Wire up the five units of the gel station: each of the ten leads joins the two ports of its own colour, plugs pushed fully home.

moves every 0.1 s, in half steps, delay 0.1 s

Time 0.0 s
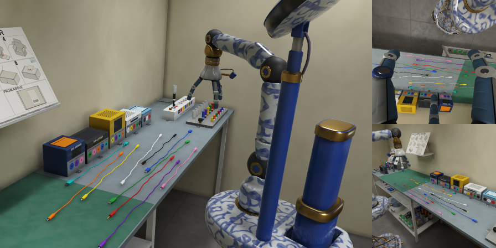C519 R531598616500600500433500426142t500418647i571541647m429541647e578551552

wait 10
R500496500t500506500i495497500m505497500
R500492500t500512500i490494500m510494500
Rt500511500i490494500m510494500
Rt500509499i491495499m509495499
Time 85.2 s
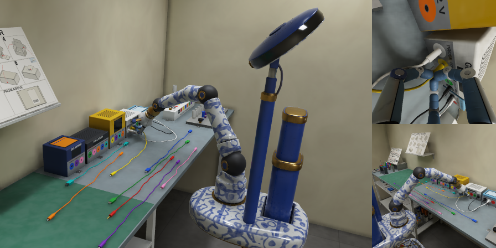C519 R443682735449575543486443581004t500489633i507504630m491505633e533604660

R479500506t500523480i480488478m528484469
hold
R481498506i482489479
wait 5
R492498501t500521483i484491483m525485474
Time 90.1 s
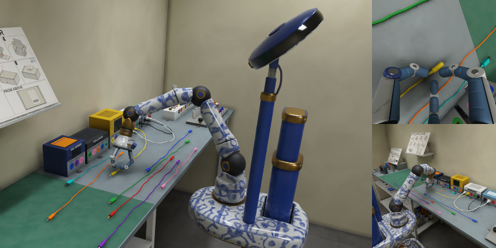C519 R436686617482590460403478492023t500480633i517510633m483510633e524604650

hold
hold
R495508495
R491516493498502498500
R493522493
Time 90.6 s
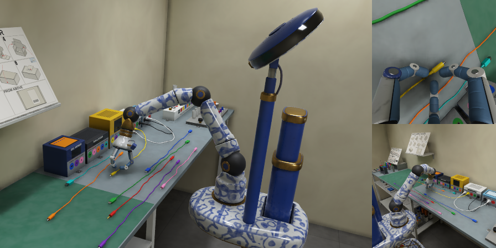C519 R436686617482590460403478493023t500480633i517510633m483510633e523604650

R497520496
R498516498
R498512500
hold
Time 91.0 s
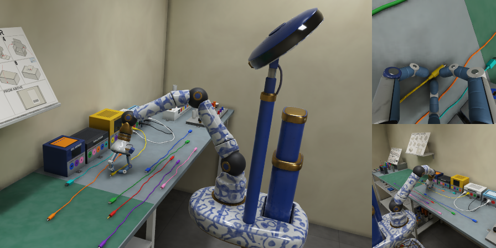C519 R434691616483590460403479494023t500480633i517510633m483510633e521606651

Rm499500500
Rt500502500i498498500m502498500
Rt500504501i496497500m503497501
Rm503497501
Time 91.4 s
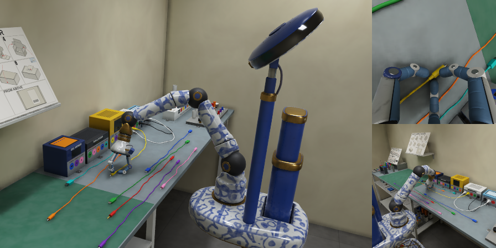C519 R434691616483590460403479494022t500481632i517510633m484510632e520606651

Rt500504500i496498500m504497500
Rt500504500i495498500m505497500
Rt500504500m505498500
Rt500504500i495498500
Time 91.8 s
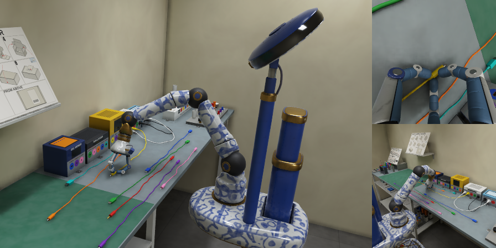C519 R434691616483590460403478494013t500487632i515508633m489506633e520606651

Ri495497500m500500499
Rt500499500
Ri496498500
Rt500502498i499499499m504498498
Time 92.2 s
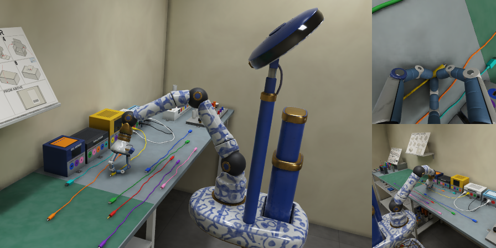C519 R434691616483590460403478494008t500489633i512507632m490506633e521606651

Rt500504498i499499499m505497497
hold
hold
Ri500500502
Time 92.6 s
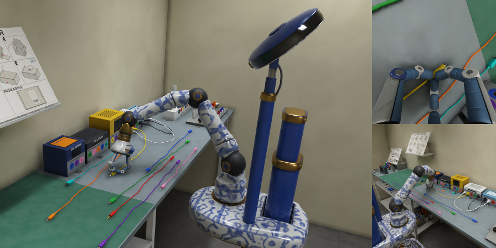C519 R434691616483590460403478494005t500489632i509505629m491506632e521606651

R500498500
R500490500
R500484500i500501502
R500482500m503497498
R500480500t500502499e508496503
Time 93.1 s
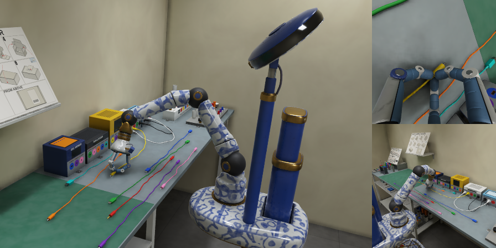C519 R434690616483590460403479494005t500490633i510505631m491506633e521606650

R502478500
R500478500i500499500
R500480498
R500488500
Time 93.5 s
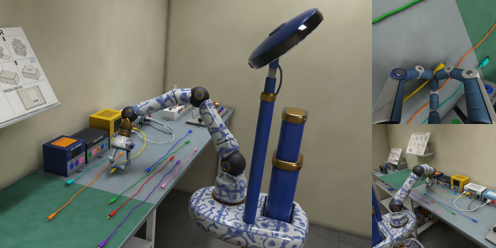C519 R434686616483590460403479494005t500490633i510506631m491506633e522605650

hold
hold
hold
R502482502502510500500
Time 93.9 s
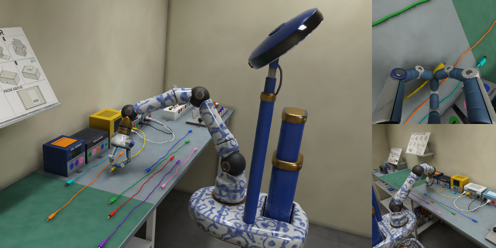C519 R434684616483590460403479494005t500490633i510505631m491506633e523604650

R501464508506524499500
R503458529510536497500
R502462555513546495500
R502472571510550497500
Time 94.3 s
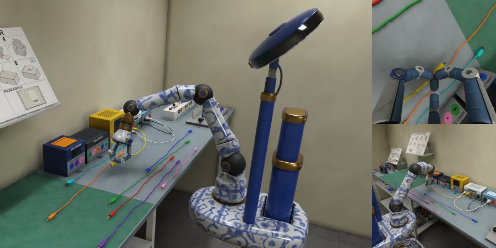C519 R434678618479591465402479505005t500490633i510505631m491506633e527600645

R501484577510550501500i499501499
R502492581509550505500t500503498m504497497
R502496583509550507500i498500499
R502500585507550507500i499500500
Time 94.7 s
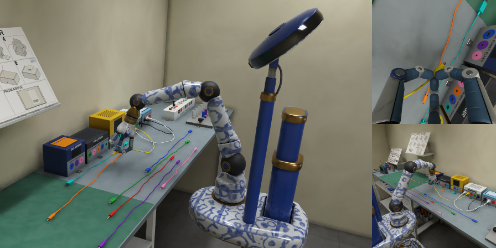C519 R434673637468593485413477544005t500490633i509506631m491506633e533595640

R500502583507550509500i499499500
R502500583505550513500
R502500581504550517500
R502502583504548519500
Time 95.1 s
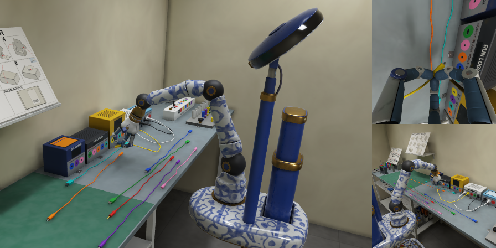C519 R434673656458591503438469572005t500490633i509506630m491506633e537593638

R500504581502548520500
R500512581499546522500
R497520576499544522500
R487528559500532518500
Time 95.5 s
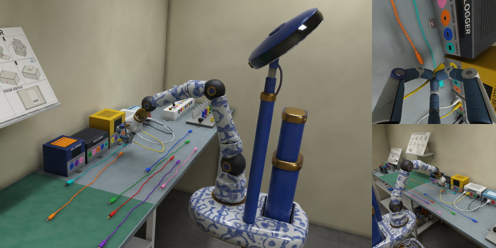C519 R434674675449584520473462589005t500490633i509506631m491506633e538592636

R478532536501516510500
R480528520502506504500
R483518508
R490510503i500499500
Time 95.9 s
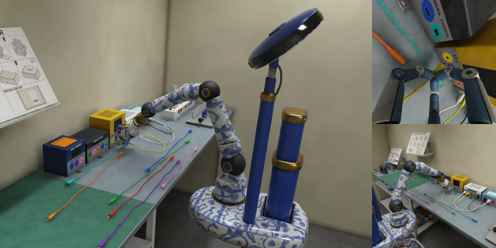C519 R431680685446579529491461592005t500490633i509506631m491506633e532595638

R496506502500500500500m503497498
hold
hold
hold
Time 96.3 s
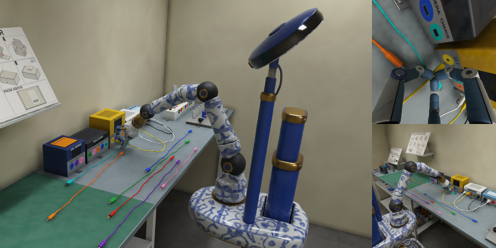C519 R429682685446579529491461592005t500490633i509505631m491506633e530596639

hold
hold
R498498500500502500500
R496498502
R494500501498502498500
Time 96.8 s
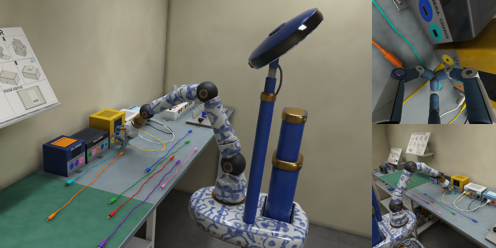C519 R429682685446579529492461592005t500490633i509505631m491506633e530596638

R494500503498504498500
R492500503
R492498503
R492500503
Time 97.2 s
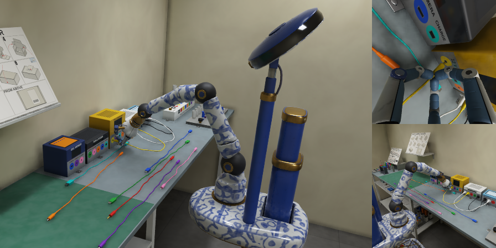C519 R427682686448580530493461592005t500490633i509505631m491506633e528596639

R492500501
hold
hold
Rm504497497
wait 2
R496498503
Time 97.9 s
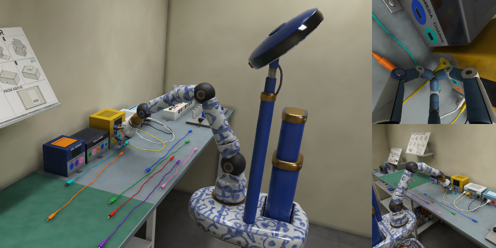C519 R426682686448580530493461592005t500490633i509505631m491506633e527597639

R492498503500500502500
hold
hold
hold
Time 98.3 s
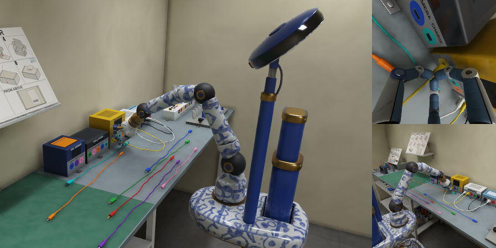C519 R426681686447580530494462592005t500489633i509505631m491506633e527597639

R489500505t500509494i493496495m512493491
R485500506t500516488i484491486m520488481
R481500508t500522481i478487476m528484469e490510513
R477500507i481489480m528483469
R481500506
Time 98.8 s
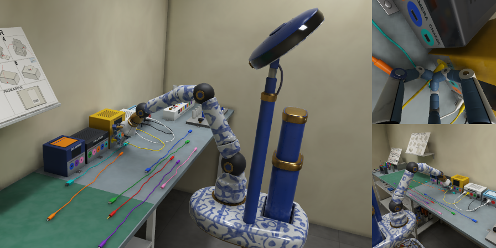C519 R425681687447580530494462592001t500490632i504503627m491506632e526598640

hold
Rt500522482
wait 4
R492500503t500520485i485491484m525484474
R500500500t500518486i486491486m524485476
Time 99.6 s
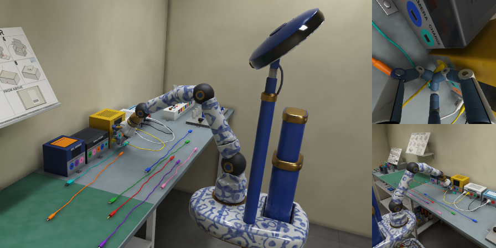C519 R425682687448580530494462592000t500490631i503502627m491506632e526599641

R502500498t500513490i491494491m519488483
R502500500t500503497i500499500m507494494
Rt500496500i508504504m497500499
Rt500495501m495500500
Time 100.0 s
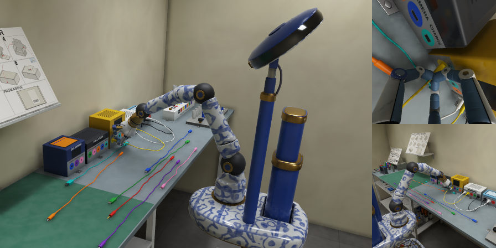C519 R425682687447579530494461592001t500491632i504503628m492507633e527598640

Ri507504504m495501500
hold
Rm499501500
Rt500499500m499501500
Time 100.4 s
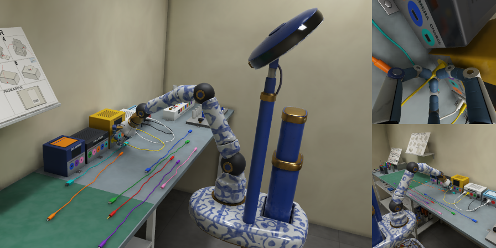C519 R425682687447580530494461592013t500486633i512507633m487507632e527598640

R502500498i501501500
R506500497t500497500i502501500m498501500
R508498497t500498500i502501500
R508496497t500498500i502501500
R507482495502498498500t500497500i503502500m497502500
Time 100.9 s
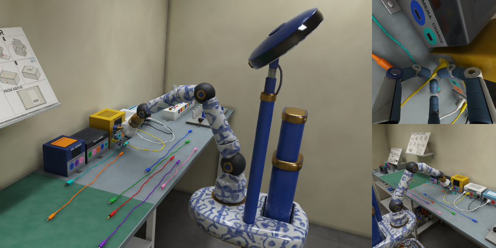C519 R426682686447579530494461592017t500484633i514508633m486508632e528597640

R507470493504494497500t500497500
R505470491511484489500
R503478488518474482500
R504486484523466477500
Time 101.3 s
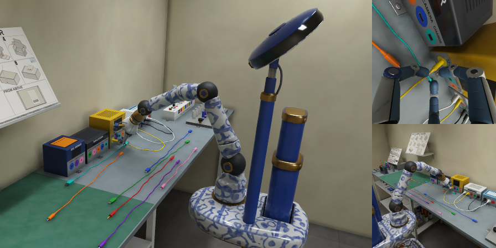C519 R428677685448580530486458590023t500481633i517510633m483510632e530596638

R502490482525462473500
R502490484528460471500
R502492484526460469500
R502494484524458471500
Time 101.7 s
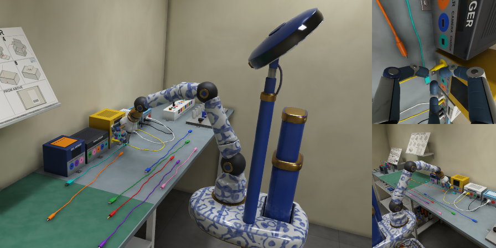C519 R428674682455584532458449575023t500480633i517510633m483510633e530596637

R502496484522458470500
R504498484522458468500
R502498484520458468500
R502498484518458470500
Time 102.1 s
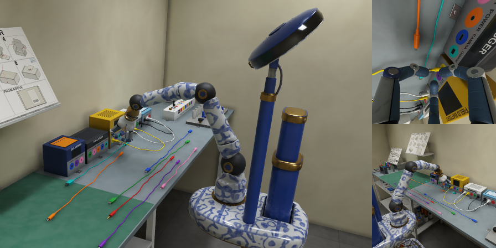C519 R429673678464587534426451546023t500480633i517510633m483510633e527597638

R502500486518456470500
R502502486518456470500
R502504486516456468500
R502504486514456467500
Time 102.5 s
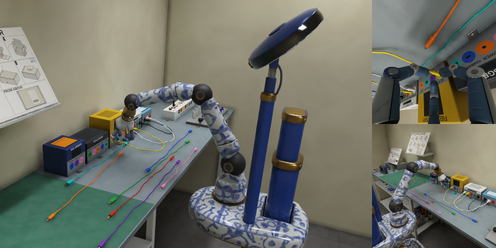C519 R430673674475590536405470507023t500480633i517510633m483510633e524599638

R502504486512456467500
R502504484512456469500
R502506486510456469500e481516510
R501508488510456467500
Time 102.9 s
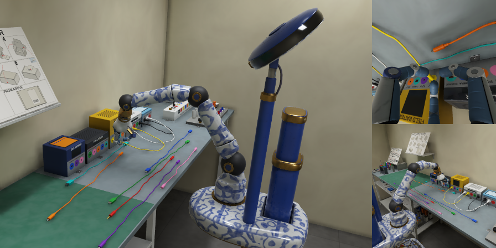C519 R431674671485591538404496471023t500480633i517510633m483510633e520602639

R501510488508456467500
R502510484506456466500
R502510486506456466500
R501512488504456466500
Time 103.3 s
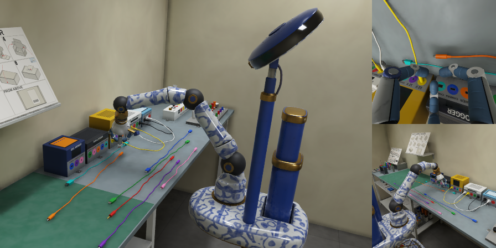C519 R431676668494592540419518445023t500480633i517510633m483510633e515606640

R501512488502456468500
R502514486502454466500
R502516486500456466500
R501520490499466474500
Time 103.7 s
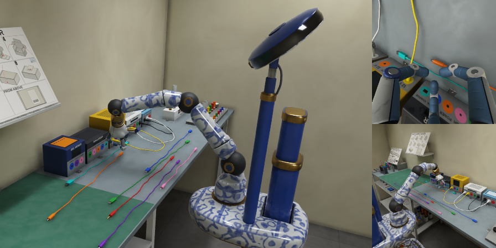C519 R432679665505591542455539420023t500480633i517510633m483510633e510610640

R501522494500476482500
R500522496499486490500
R500520498
R500514500
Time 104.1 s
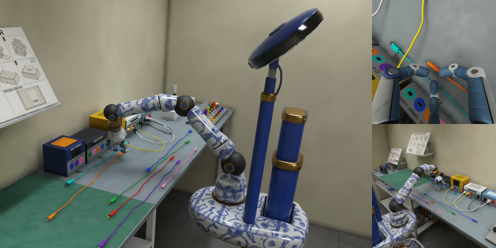C519 R432684663510590542478544413023t500480633i517510633m483510633e506614640

hold
R500502500
hold
hold
R502508504500502500500
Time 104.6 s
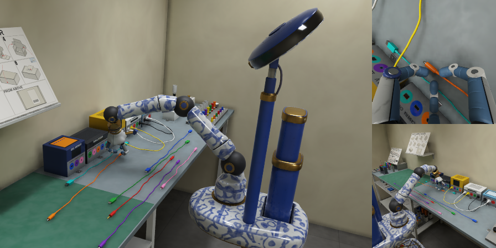C519 R432686663510590542478543413023t500480633i517510633m483510633e506614640

R501516510
R499518510500502498500
R499518506
R500516502
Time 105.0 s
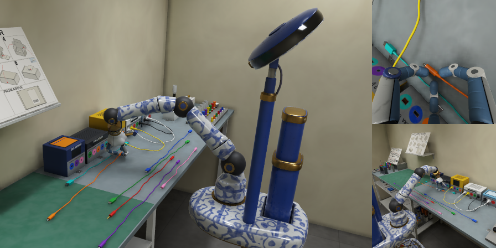C519 R432688665511590542477544413023t500480633i517510633m483510633e505616641

R500510500
hold
R500502500
R500502500t500506500i496498500m504498500
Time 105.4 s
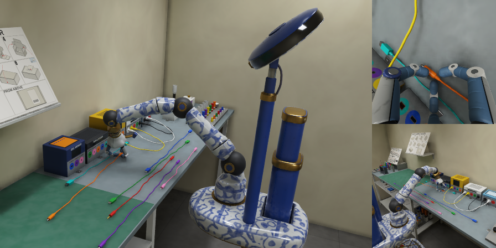C519 R432691665512590542477544413023t500480633i517509632m483510632e504616641

hold
Ri496498500m504498500
Rt500504500i496497500m504498500
R500504500500500500500t500503500i496497500m504498500
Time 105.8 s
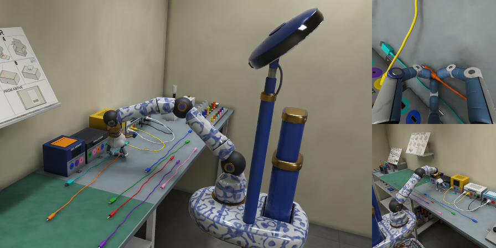C519 R432691665511590542477544413014t500486632i513507633m487508632e504616641

Rt500503501i496498500m504498500
Rt500503501m500500499
Rt500498501i499500499m502499499
Rt500499500i497498497m504497497
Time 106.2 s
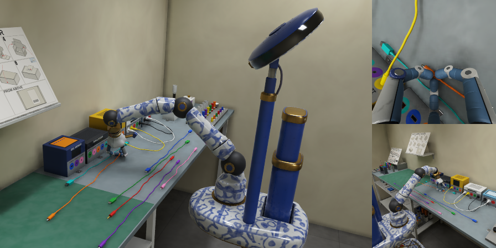C519 R432691665511590543477544413007t500489631i509505633m488507633e504616641

hold
R500500500t500501501i496498498
R500494500
R500488502t500500501i497499498m504498498
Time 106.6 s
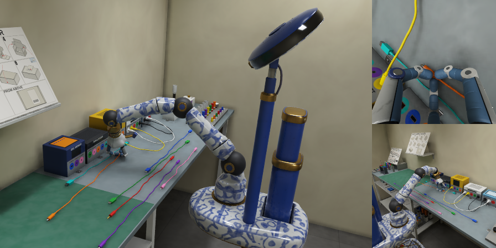C519 R432691665511590542477544413007t500488631i509505632m489506633e504616641

R500484500m503499498
R500480500
R500478500
R502478500i498499499m502500499
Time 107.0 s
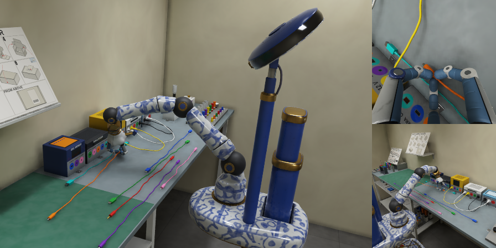C519 R432687665511590542477544413006t500488632i509505632m490505632e505615641

R500478500
R500482500
hold
Rt500501499
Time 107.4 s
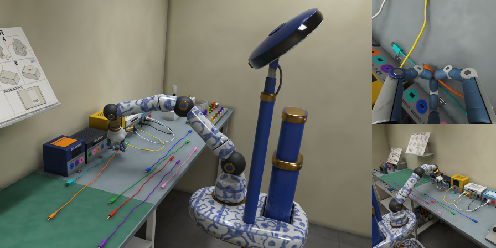C519 R432683665511590542477544413006t500488632i509504632m490505632e506614640

hold
hold
hold
R502486500498490502500t500499501
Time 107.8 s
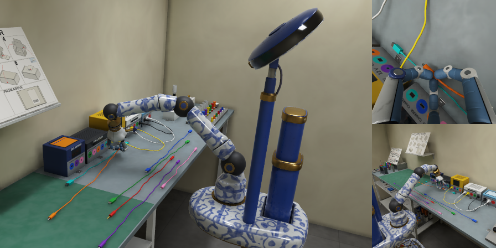C519 R432683665511590542477544413006t500489631i509504632m490505632e506614640

R502472504496476503500e529476513
R508464519496464503500e544466523
R510468533495456505500
R515472546495452505500
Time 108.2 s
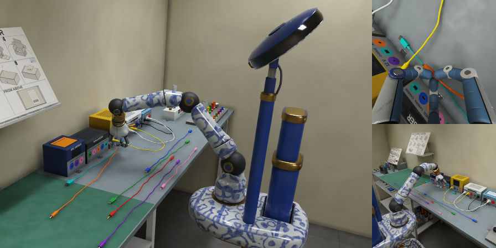C519 R433677668501591541495541409006t500488632i509504632m490505632e511610643

R516478552497452506500
R516486554499452508500m503499499
R517492556501452508500t500501499i497499498m503499498
R517496558505452509500
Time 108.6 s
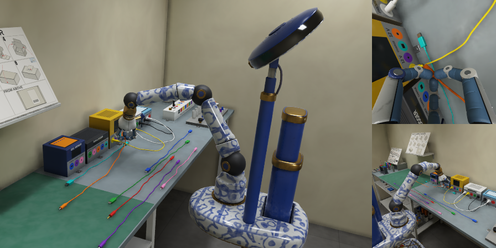C519 R436673679482591536527540412006t500488632i509504632m490505632e525602649

R517498556507452509500
R517498556509454509500
R517500558511454509500
R517504558515454510500t500500501
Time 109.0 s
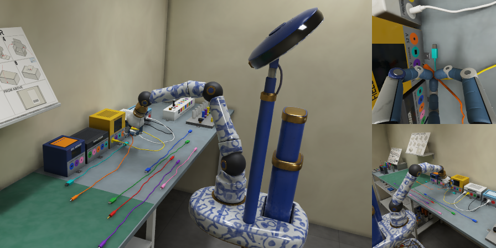C519 R439673692464588531553547430006t500489631i509504632m490505632e538599654

R517506558517454512500
R515510556517456512500
R511516556519460512500
R499524546515470510500e526536553
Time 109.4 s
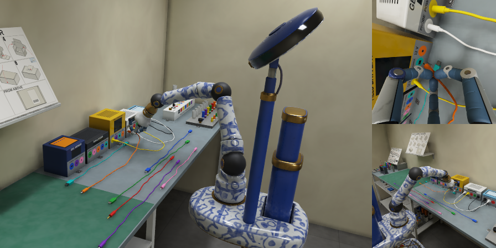C519 R442675705447580526568559457006t500488632i509504632m490505632e549600663

R486530533509480507500m503499498e508540551
R481526520506490503500m503500499e496532536
R485516508e490520519
R492510501
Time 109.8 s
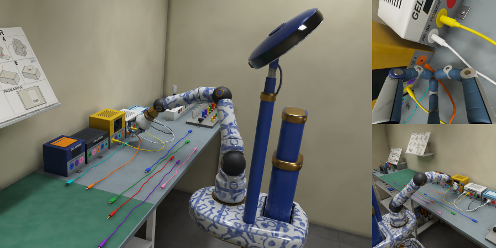C519 R439681711440577524571564471006t500488632i509504632m490505632e551608673

R496504502t500501500m503499499
hold
hold
Rm503499498
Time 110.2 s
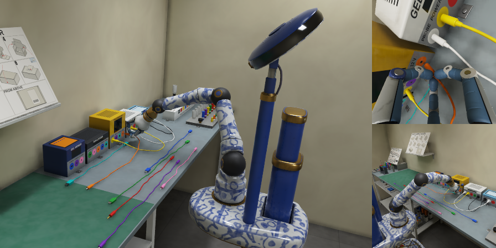C519 R438682711441577524571564471005t500489632i509504632m490505633e550609674

hold
hold
hold
hold
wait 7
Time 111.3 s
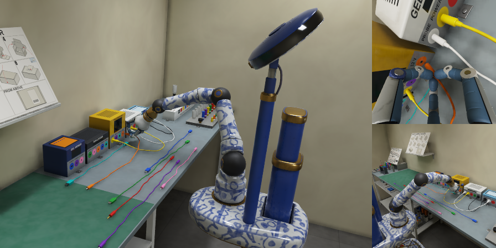C519 R438682711440577524571564471005t500489632i509504632m490504632e550609674

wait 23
R500502500501496506500
R498502500503492510500
R498504502505490511500
R498504502505490511500e518514518
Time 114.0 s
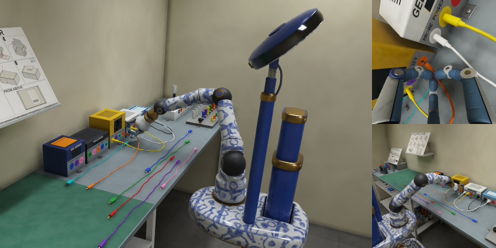C519 R438682711436573523569568475005t500489632i509504632m490504632e552610675

R500502500503492508500
R498500500501494506500
R496500502e505510511
R494500503500500502500e499510510
